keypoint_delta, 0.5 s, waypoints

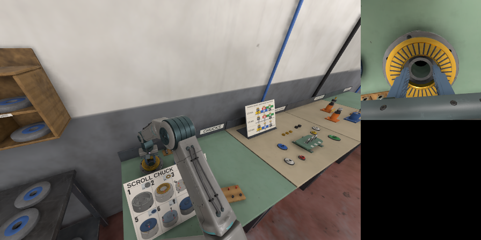R -198 664 533, 0 100 0, -95 0 -32, 40. Base. Camera 773, 0 53 85, 100 0 0

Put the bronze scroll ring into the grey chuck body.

R496520514515500504485500496 B500500500
